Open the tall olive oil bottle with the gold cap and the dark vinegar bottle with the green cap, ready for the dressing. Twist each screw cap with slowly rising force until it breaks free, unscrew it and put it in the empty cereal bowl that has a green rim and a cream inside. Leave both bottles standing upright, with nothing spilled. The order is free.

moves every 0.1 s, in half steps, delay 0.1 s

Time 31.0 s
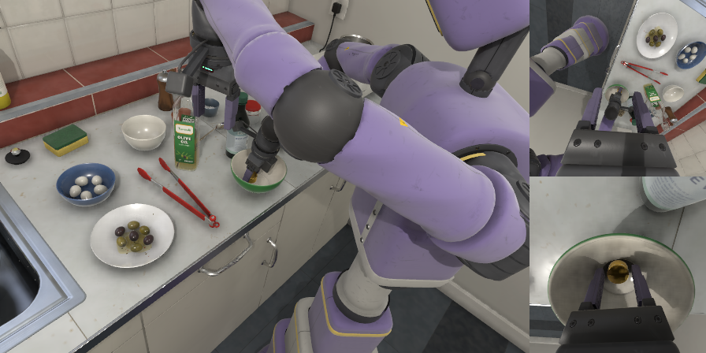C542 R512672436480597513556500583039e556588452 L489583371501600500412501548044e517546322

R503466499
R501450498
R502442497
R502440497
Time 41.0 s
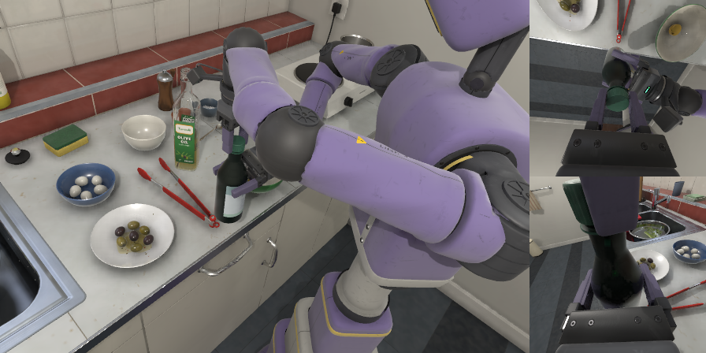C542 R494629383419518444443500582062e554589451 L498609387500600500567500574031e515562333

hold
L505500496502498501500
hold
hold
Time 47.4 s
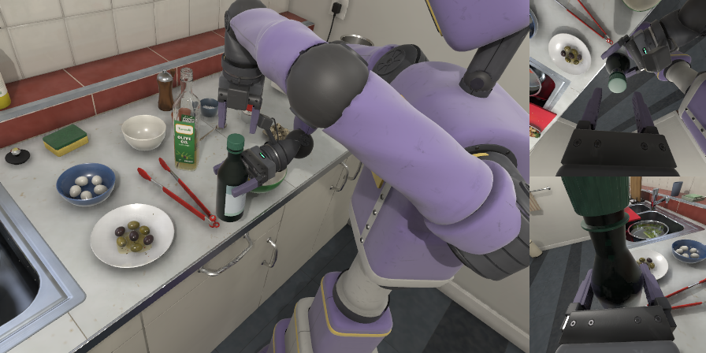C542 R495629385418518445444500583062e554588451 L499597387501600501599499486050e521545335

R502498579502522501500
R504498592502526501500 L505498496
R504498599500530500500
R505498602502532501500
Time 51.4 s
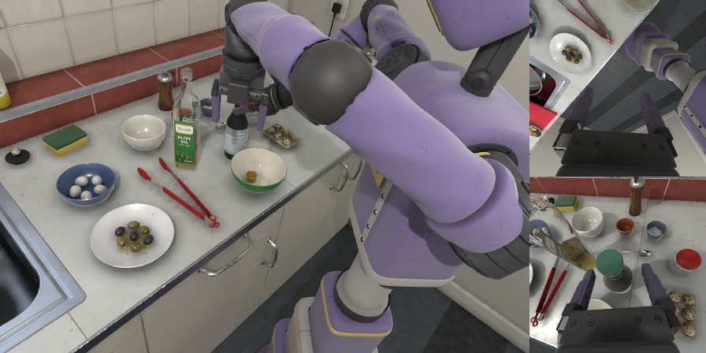C542 R501634464427558536544501590068e571563456 L499596387501600500599499486068e521544335

R506474499483510471500
R506476499484510469482
R506482499484510469500
R504490498481510469500
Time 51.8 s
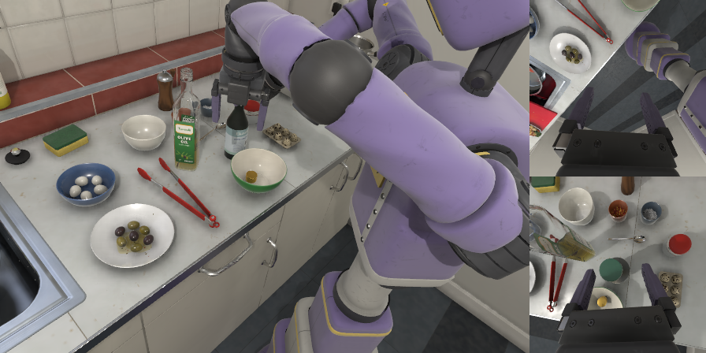C542 R501628464446578532551500586068e571556454 L499596387501600500599499486068e521544335

R501498498481510469500
R499504497482508472500
R499508497483506475500
R500506496487504483500
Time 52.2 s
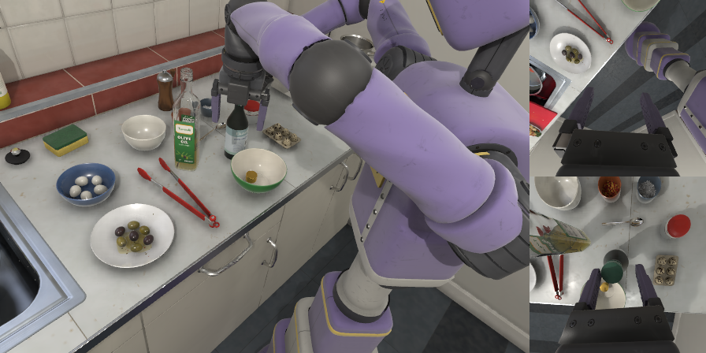C542 R501628465467592523557499582050e566556455 L499596387501600500599499486068e521544335

hold
R505498496498500499500
hold
hold
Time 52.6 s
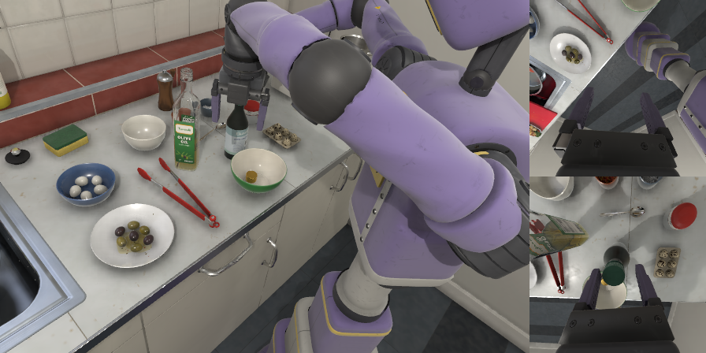C542 R500629465475595518558500581050e564561455 L499596387501600500599499486068e521544335

R500498493
R497496489502500501477
hold
R503496495500500500500
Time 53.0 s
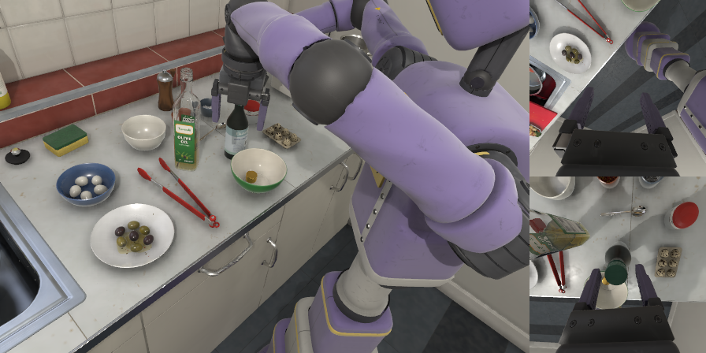C542 R499628464475595518558500581049e564562455 L499596387501600500599499486068e521544335

hold
R504496498500500500494
R504488498
R504476498
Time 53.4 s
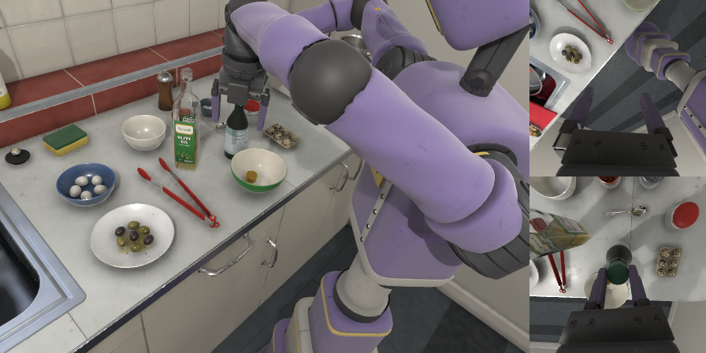C542 R499628463475595518558500581031e564562455 L499596387501600500599499486068e521544335

R504466498
R503462495
R504464498e504502500
R504472498
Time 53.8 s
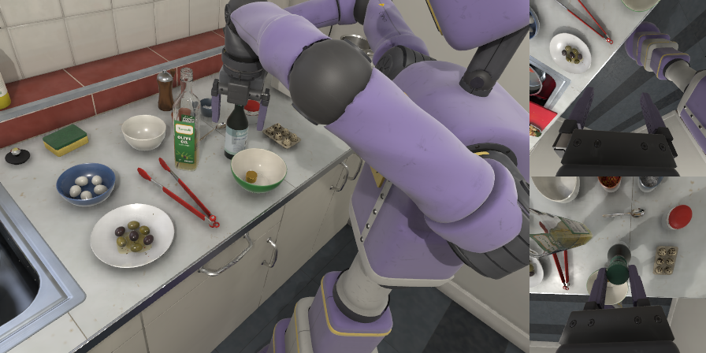C542 R499622463475595518558500581030e565558455 L499596387501600500599499486068e521544335

R504484498
hold
hold
hold
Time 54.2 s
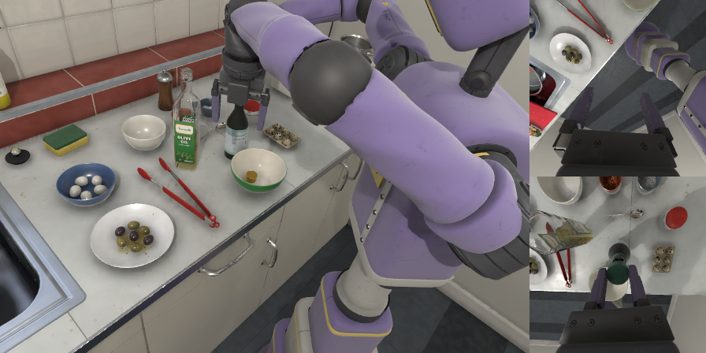C542 R499618463475595518558500581030e566558455 L499596387501600500599499486068e521544335

hold
hold
R505498496
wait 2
R497490486500508500500
R489484469500516500500
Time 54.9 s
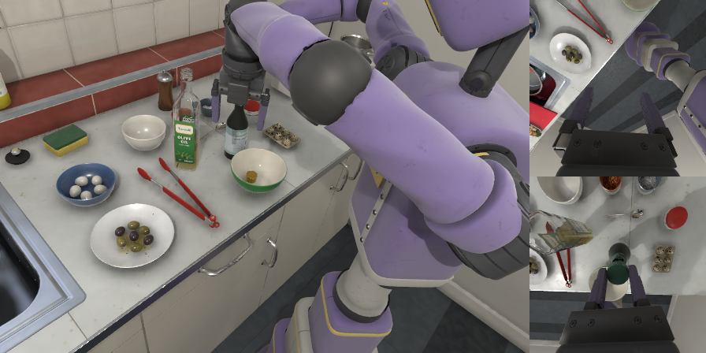C542 R499618463475595518558500581030e566558455 L499596387501600500599499486068e521544335

R487490445500524500500
R494502430498528499500
R517532435498518499500
R539564444498506499500
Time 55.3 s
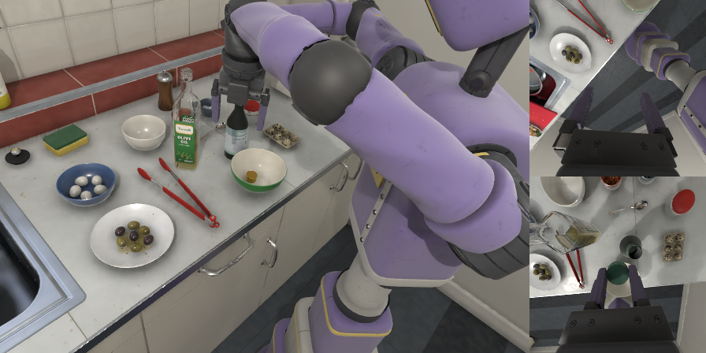C542 R496617453479595521571500570030e561570456 L499596387501600500599499486068e521544335

R554580451497498498500
R557582453495496497500
R557582453495494497500
R556582455498494496500
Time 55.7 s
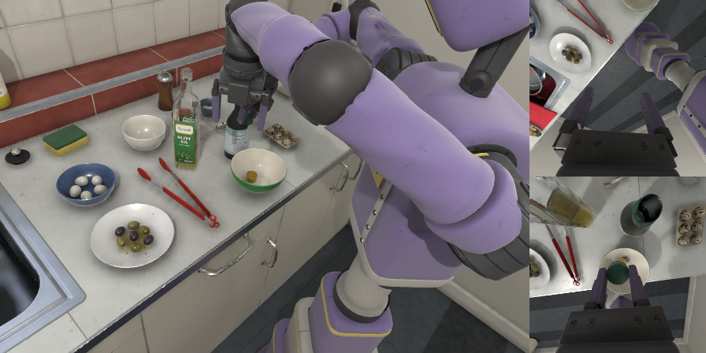C542 R506633442481596520572500569030e562568456 L499596387501600500599499486068e521544335

R554580456498496496500 L502500497
R550572458497496498500
R539554468498496499500
R525534478498498499500
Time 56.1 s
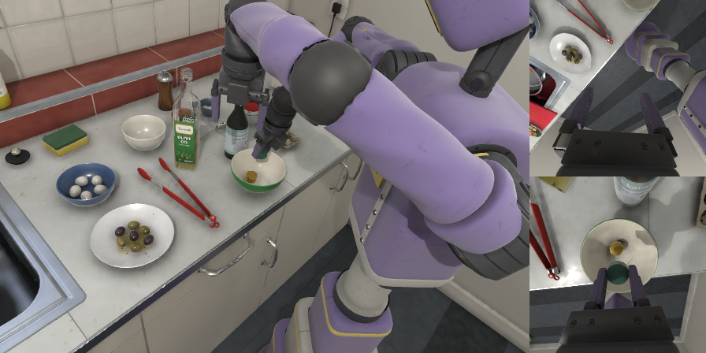C542 R517651432482597517569500572030e563577455 L499596387501600500599499486068e521544335

R515516488
hold
hold
hold
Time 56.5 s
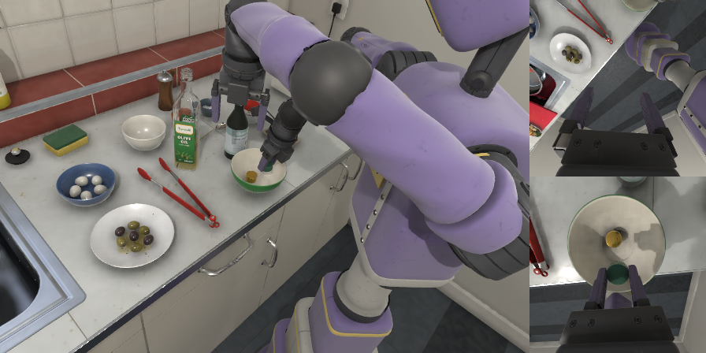C542 R520656430482597516569500573030e564581455 L499596387501600500599499486068e521544335

hold
hold
R501498498
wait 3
R504512498
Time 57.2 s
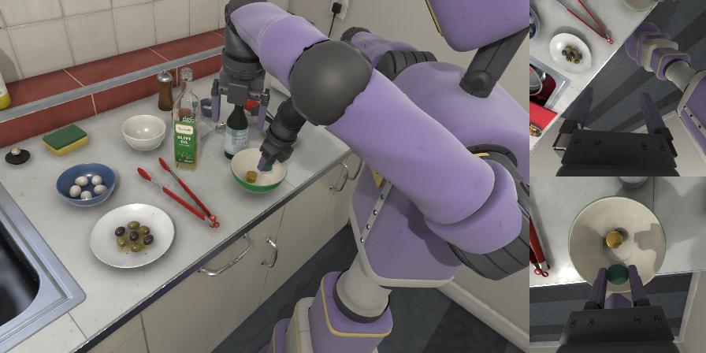C542 R520656430482597516569500573030e564581455 L499596387501600500599499486068e521544335

R502526497
R502534497
R503540495
R502538497
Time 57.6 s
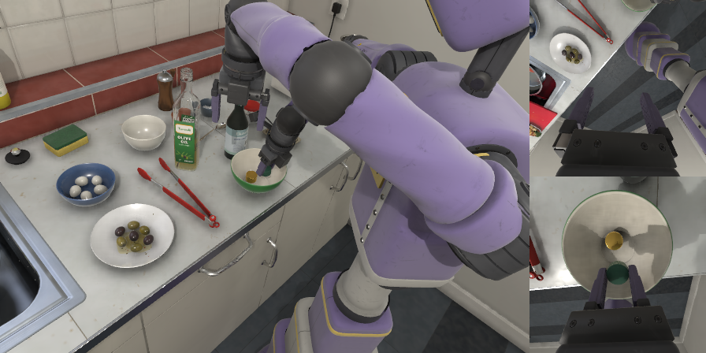C542 R520661430482597516569500573030e564587453 L499596387501600500599499486068e521544335

R504532498
R504528498
R504522498500498500500
R502512497
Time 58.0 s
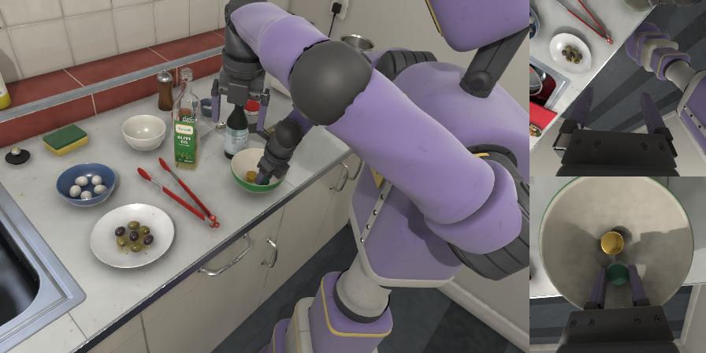C542 R520670429482597516569500573030e565593451 L499596387501600500599499486068e521544335

hold
R503498499
hold
R504498498500500500510
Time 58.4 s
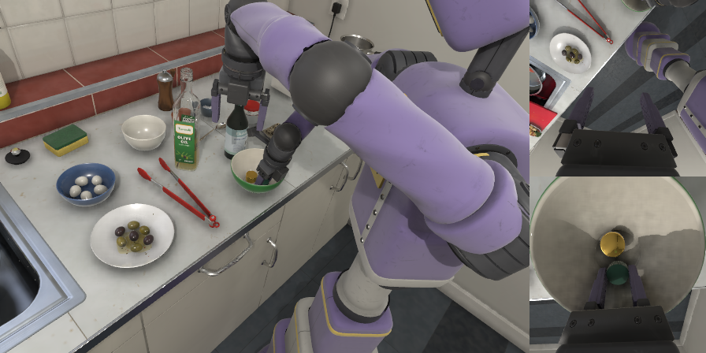C542 R520671429482597516568500573030e565595450 L499596387501600500599499486068e521544335

R502498497500500500509
hold
hold
R503496499
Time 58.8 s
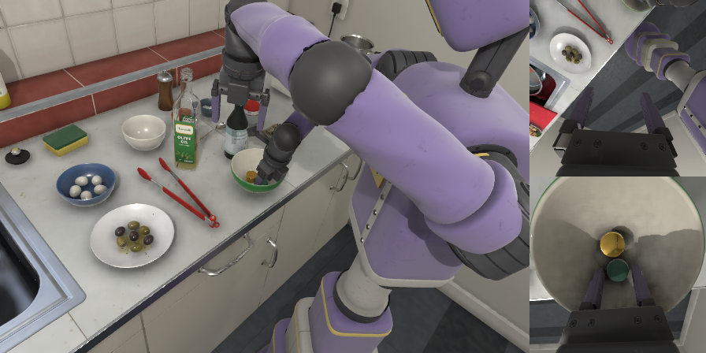C542 R520671429482597516568500573039e565595450 L499596387501600500599499486068e521544335

R503484499
R504470498
R501450498
R501432498500502500529
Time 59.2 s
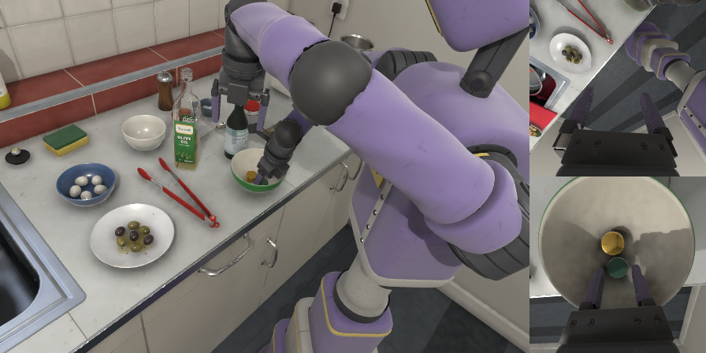C542 R520668429482597516568500573039e565592452 L499596387501600500599499486068e521544335

R501420498
R501412498
R501408498
R501410498
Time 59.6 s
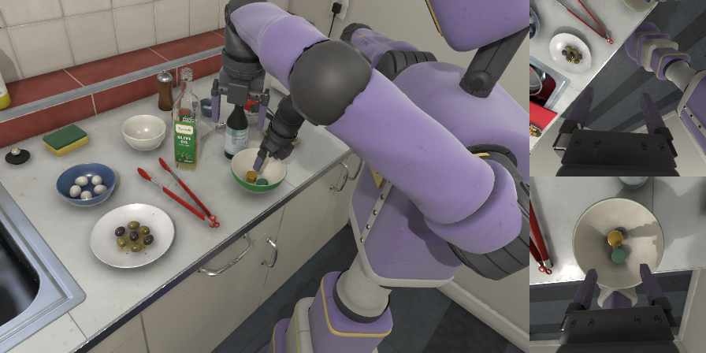C542 R520651429482597516569500573068e563577455 L499596387501600500599499486068e521544335

R504416498
R504426498
R501444498
R501462498
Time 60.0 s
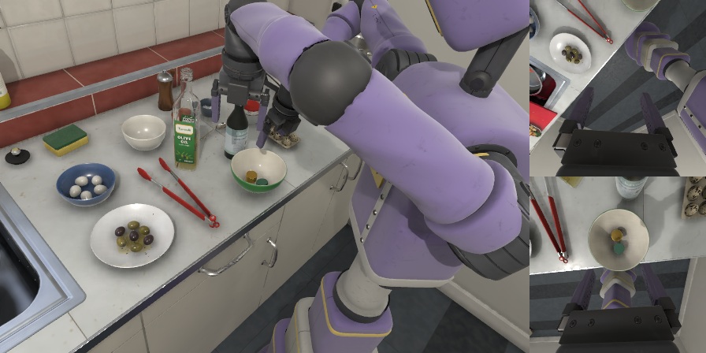C542 R520633429483597516569500573068e563558455 L499596387501600500599499486068e521544335

R501480498
hold
hold
hold
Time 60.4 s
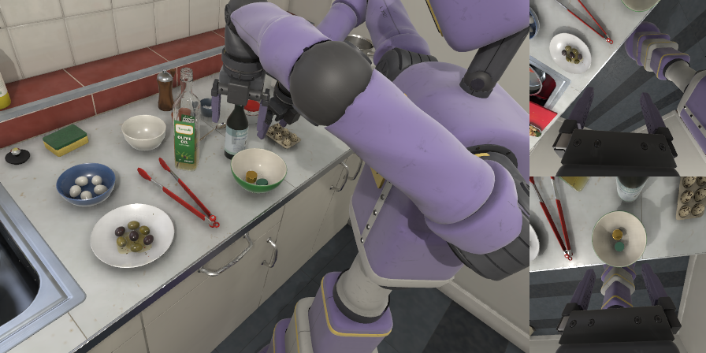C542 R520628429483597516569500573068e564553453 L499596387501600500599499486068e521544335

hold
hold
hold
hold
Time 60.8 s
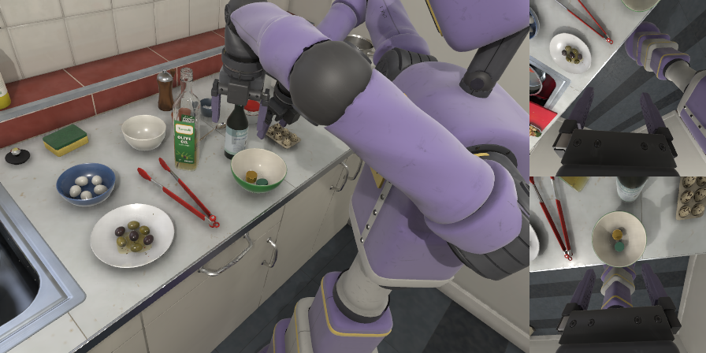C542 R520628429483597516569500573068e564553454 L499596387501600500599499486068e521544335

hold
hold
hold
hold
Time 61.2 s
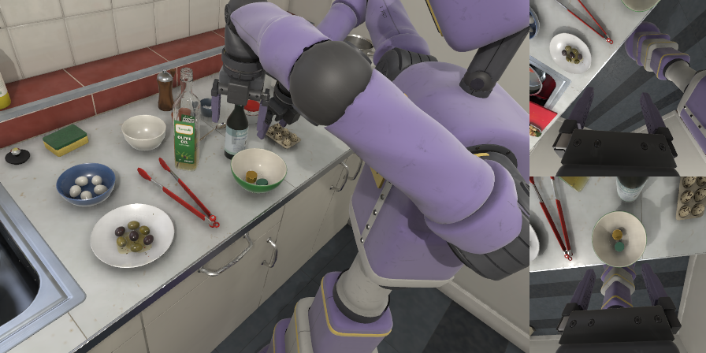C542 R520628429483597516569500573068e564553454 L499596387501600500599499486068e521544335

done
